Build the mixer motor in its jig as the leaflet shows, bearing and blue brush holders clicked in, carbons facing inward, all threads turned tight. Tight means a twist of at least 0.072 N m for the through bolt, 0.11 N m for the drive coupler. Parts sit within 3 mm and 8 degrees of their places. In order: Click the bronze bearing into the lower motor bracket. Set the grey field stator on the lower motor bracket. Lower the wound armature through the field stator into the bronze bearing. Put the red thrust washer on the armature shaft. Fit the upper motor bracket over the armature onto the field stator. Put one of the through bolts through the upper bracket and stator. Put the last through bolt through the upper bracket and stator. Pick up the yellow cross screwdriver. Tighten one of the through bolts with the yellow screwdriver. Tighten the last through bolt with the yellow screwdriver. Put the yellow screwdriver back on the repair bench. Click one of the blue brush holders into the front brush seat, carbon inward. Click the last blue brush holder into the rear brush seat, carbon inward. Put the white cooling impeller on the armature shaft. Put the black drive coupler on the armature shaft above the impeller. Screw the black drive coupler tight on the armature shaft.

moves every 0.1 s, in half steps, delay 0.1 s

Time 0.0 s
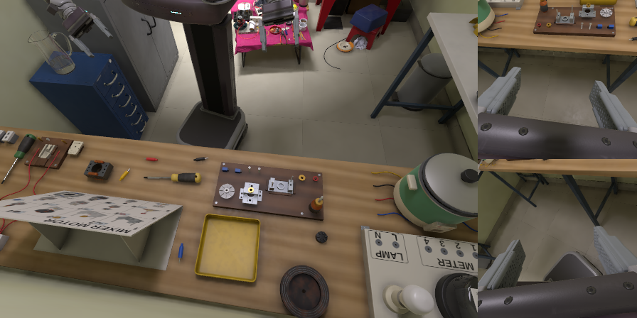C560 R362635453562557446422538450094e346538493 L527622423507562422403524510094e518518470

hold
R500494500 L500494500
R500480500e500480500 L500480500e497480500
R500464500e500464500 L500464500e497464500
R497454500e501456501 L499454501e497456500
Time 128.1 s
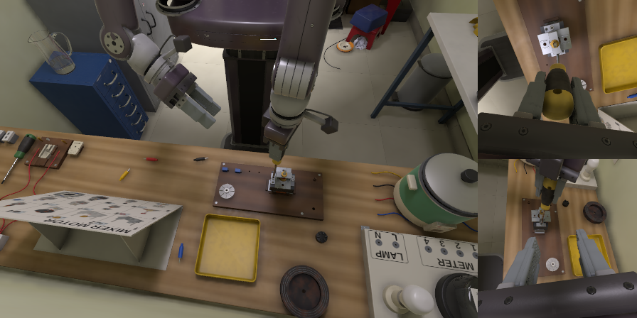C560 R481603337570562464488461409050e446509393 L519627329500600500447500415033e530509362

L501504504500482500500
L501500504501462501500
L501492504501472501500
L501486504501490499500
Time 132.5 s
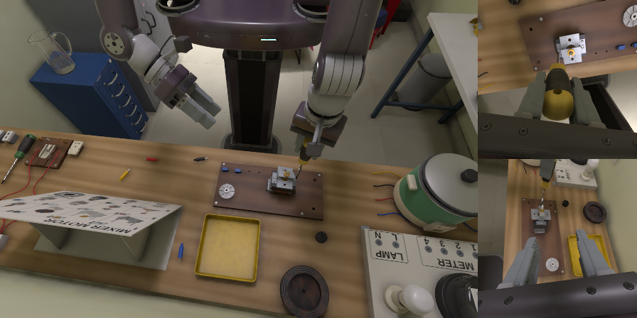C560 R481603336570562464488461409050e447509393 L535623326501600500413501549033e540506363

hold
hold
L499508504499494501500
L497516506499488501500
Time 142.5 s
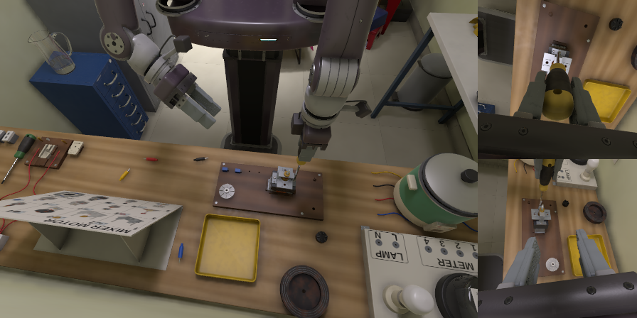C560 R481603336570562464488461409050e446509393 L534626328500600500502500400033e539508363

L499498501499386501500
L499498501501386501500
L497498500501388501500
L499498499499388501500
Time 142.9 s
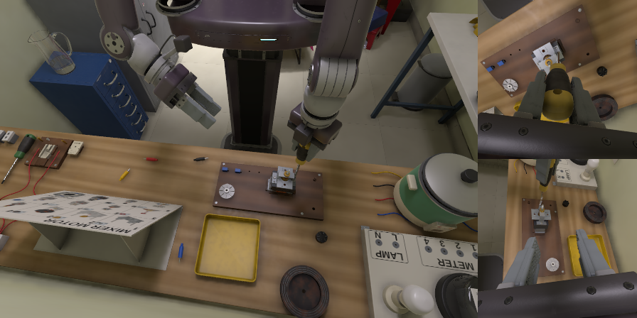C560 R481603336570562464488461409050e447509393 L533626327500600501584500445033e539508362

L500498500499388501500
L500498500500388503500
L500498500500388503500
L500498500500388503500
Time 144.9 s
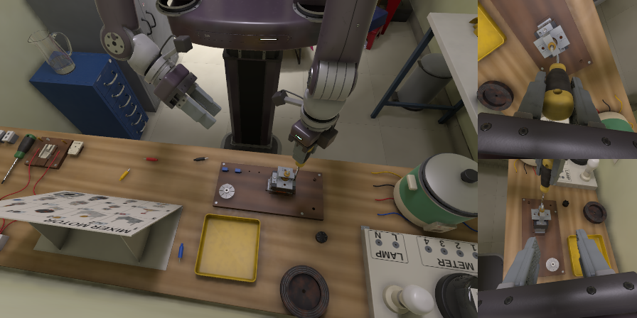C560 R481603336570562464488461409050e446509393 L534627326501600499587500549033e539509362

L498504507500608500500
L498504507501610501500
L498504507501610499500
L498504507501608499500
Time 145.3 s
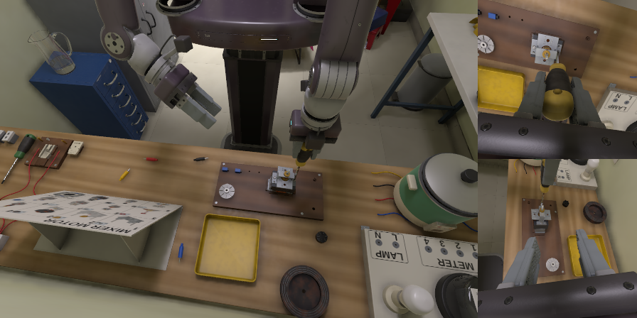C560 R481603336570562464488461409050e446509393 L534627327500600499598500480033e539509362

L498502507501608499500
L500504508501608499500
L501504507501610499500
L501502507501610499500
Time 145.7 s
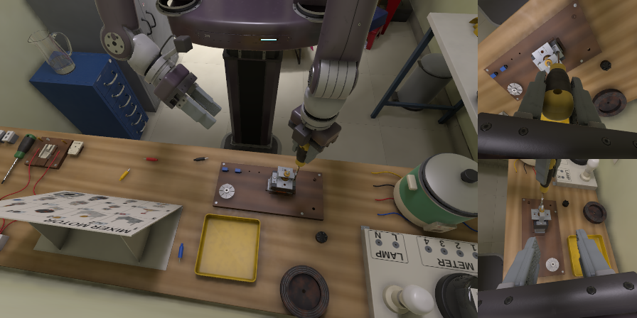C560 R481603336570562464488461409050e446509393 L534627327499600499543500410033e539509362

L503502506501608499500
L503502506501608499500
L503502506500608497500
L501502504500610497500
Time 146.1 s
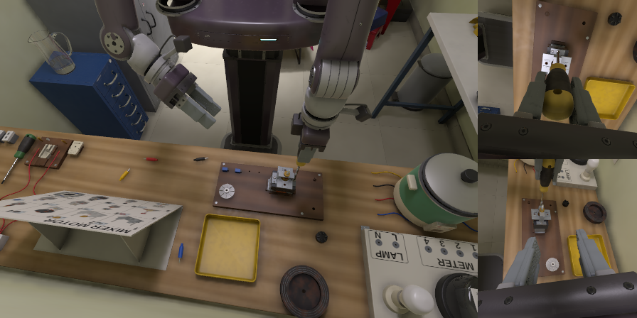C560 R481603336570562464488461409050e446509393 L534627327499600499464499407033e539508362

L503502503500608497500
L503502503500608497500
L504502501500608497500
L503502500501602499500
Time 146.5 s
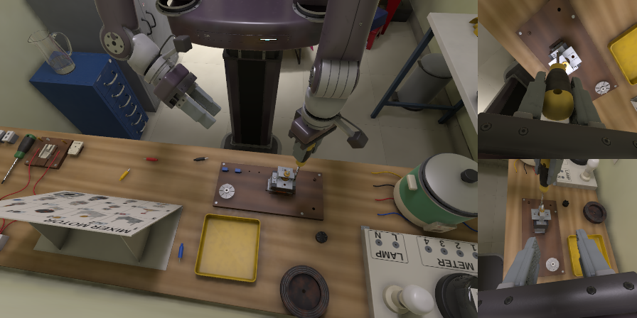C560 R481603336570562464488461409050e446509393 L534627327499600500408499462033e540509362

L501502501500564500500
L501502504499524499500
hold
hold
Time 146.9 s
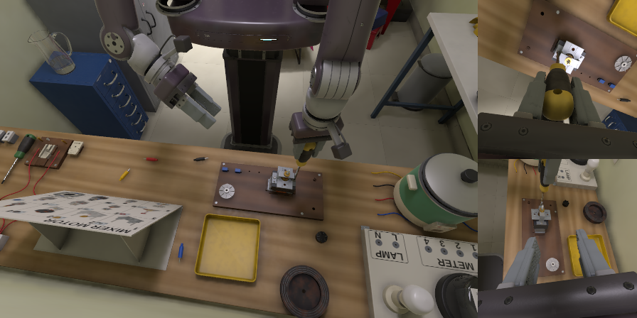C560 R481603336570562464488461409050e446509393 L534627327500600500401500489033e540509362

L501496501500484500500
L501492501500462500500
L500492503500430500500
L500494506500402500500
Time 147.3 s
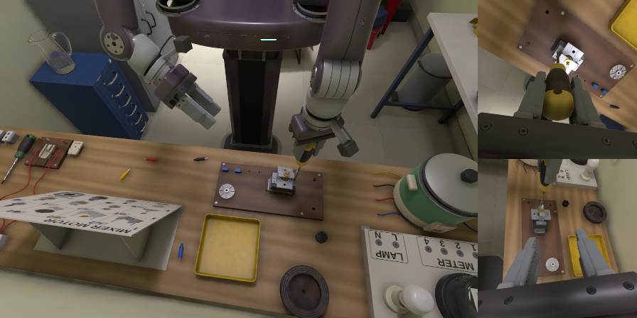C560 R481603336570562464488461409050e447509393 L534626327500600500408500460033e540508362

L499496504501390501500
L499498504501388501500
L497500503500388500500
L497500503500388500500
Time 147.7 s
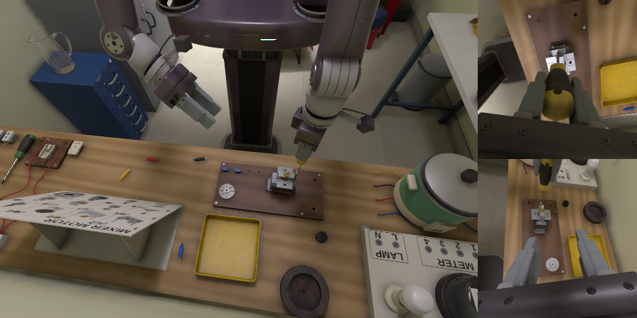C560 R481603336570562464488461409050e447509393 L534626328500600500460500408033e540508362

L499498501500388500500
L499498501499388501500
L499498501499386501500
L499498501501388501500
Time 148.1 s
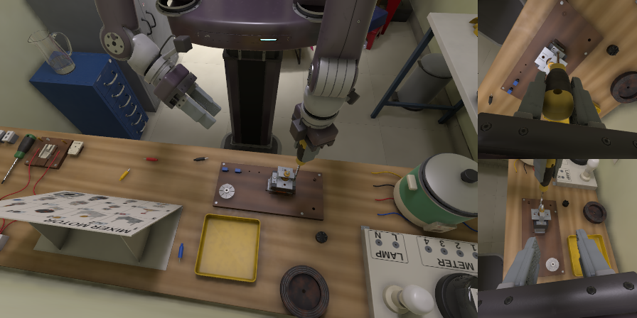C560 R481603336570562464488461409050e447509393 L534626327500600500544500410033e539508363

L497498500501388501500
L499498499499388501500
L500498500499388501500
L500498500500388503500
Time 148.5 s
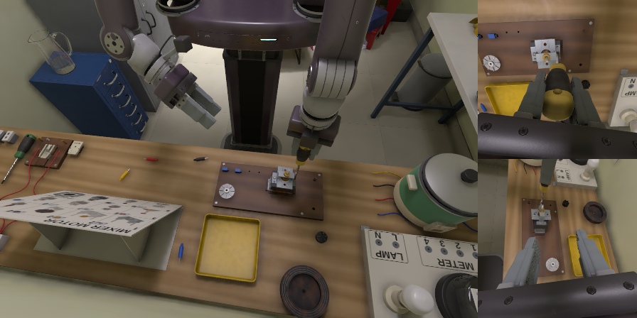C560 R481603336570562464488461409050e446509393 L533626327501600500599499485033e539508362

L500498500500388503500
L500498500500388503500
L500498500500388503500
L500498500497388503500
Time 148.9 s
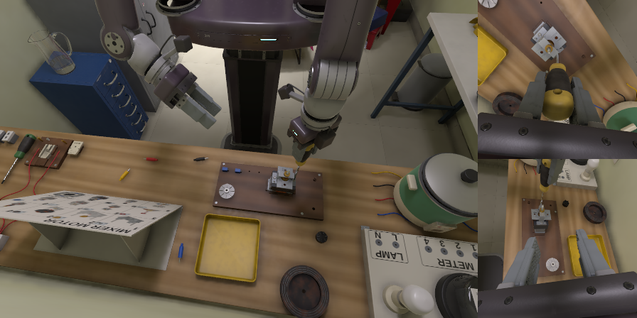C560 R481603336570562464488461409050e446509393 L534626327501600501576499565033e539509362

L500498500497388503500
L501498501500388503500
L500498503500388503500
L500498503500396503500
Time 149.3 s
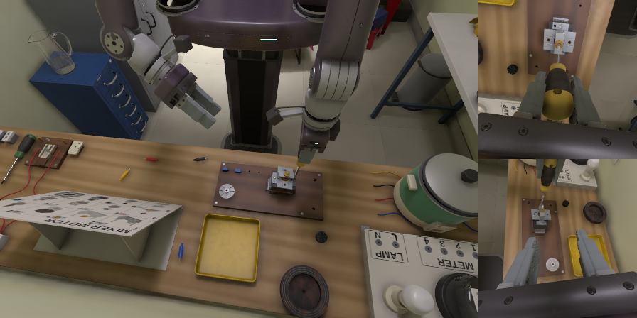C560 R481603336570562464488461409050e446509393 L534626326500600500499500600033e539508362

L500502503499436501500
L499508501499484501500
L499506501500542500500
L499504501500586500500
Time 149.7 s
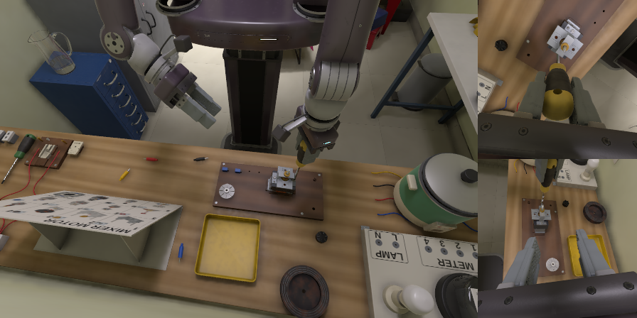C560 R481603337570562464488461409050e446509393 L534627326500600500477500597033e539509361

L497504503500604500500
L497504503500608500500
L497504503500610500500
L499504504500608500500
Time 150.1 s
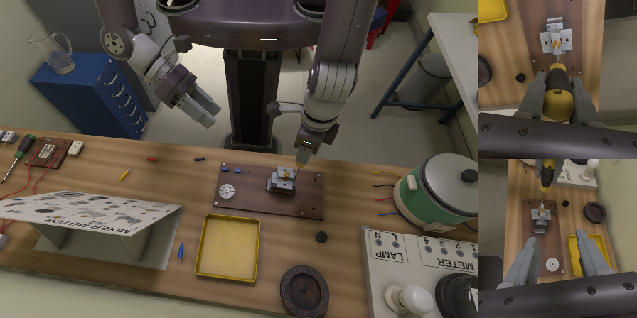C560 R481603336570562464488461409050e446509392 L534627326501600500560500580033e539509361

L497504506500608500500
L497504506500608500500
L497504506500610500500
L498502507500610500500
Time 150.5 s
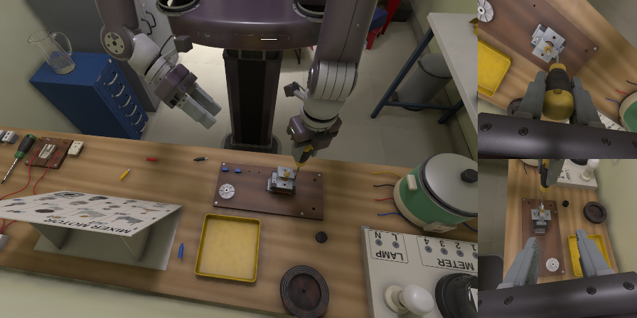C560 R481603336570562464488461409050e446509393 L534627326500600500599500510033e539509362

L498504507500608500500
L498502507501608499500
L498502507501608499500
L500504508500608497500
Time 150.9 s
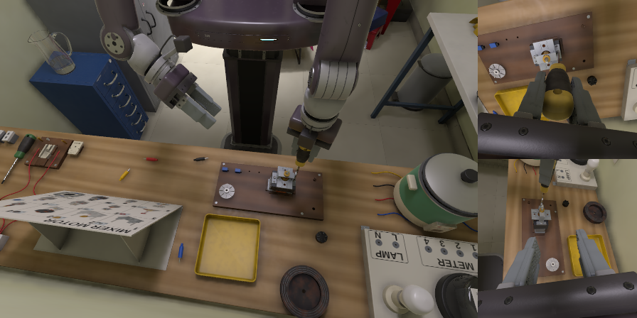C560 R481603336570562464488461409050e446509393 L533627327499600500582500443033e539509362

L500502508500608497500
L501502507501608499500
L503502506501608499500
L503502506501608499500
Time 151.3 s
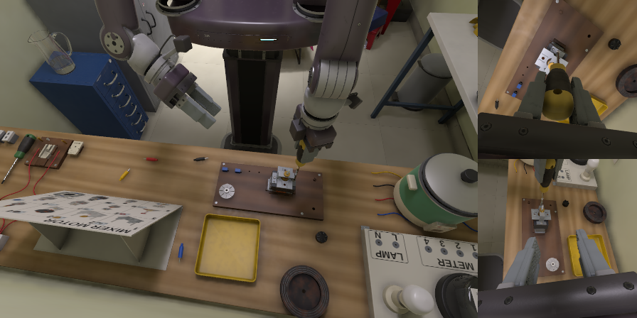C560 R481603336570562464488461409050e446509393 L534627327499600499504499400033e539509362

L501502504501608499500
L501502504500610497500
L503502503500610497500
L503502503500608497500
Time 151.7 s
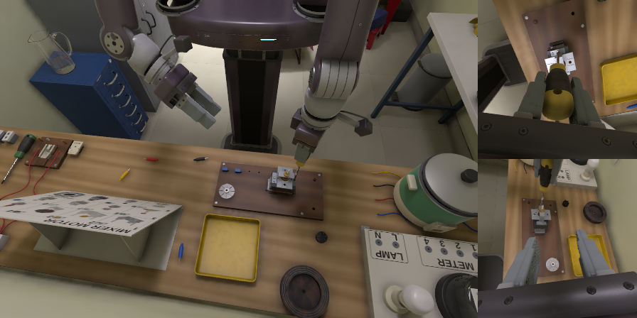C560 R481603336570562464488461409050e446509393 L534627327499600500430499429033e539509362

L503502503500608497500
L503502503499602499500
L503502503500562500500
L501502501500522500500
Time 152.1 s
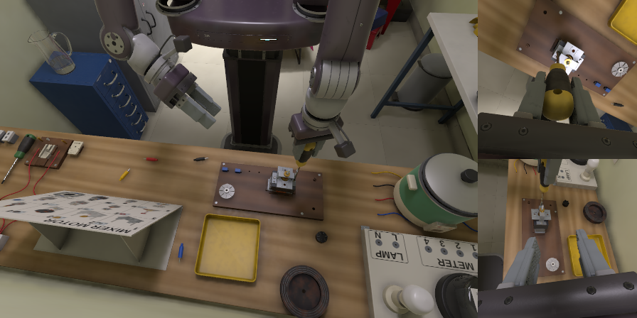C560 R481603336570562464488461409050e446509393 L534627327499600500401499485033e540509362

hold
hold
L500496503500484500500
L500492503500462500500
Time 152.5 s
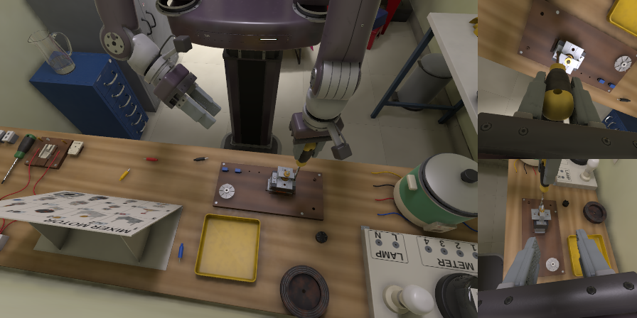C560 R481603336570562464488461409050e446509393 L534627327499600500401499484033e540509362

L501492504500430500500
L500494506500402500500
L499496504500390500500
L497498503500390500500
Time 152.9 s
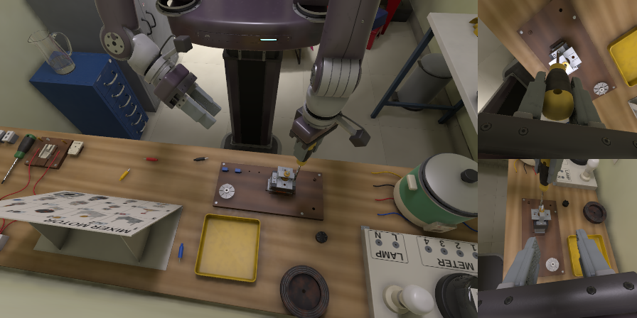C560 R481603336570562464488461409050e447509393 L534626327500600500433500425033e540508363

L497498503501390501500
L497498503501388501500
L499498501500388500500
L499498501499386501500
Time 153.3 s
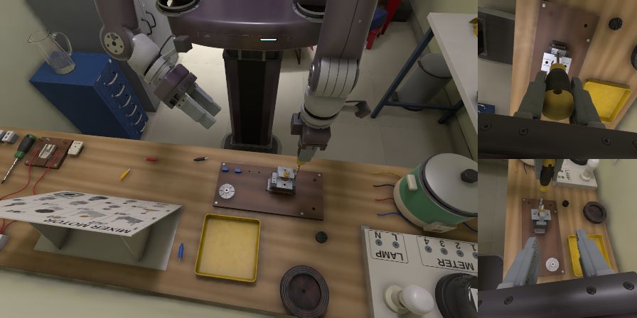C560 R481603336570562464488461409050e446509393 L534626327500600500502500400033e539508363

L499498501500388503500
L499500501501388501500
L500500500501386501500
L499498499499388501500
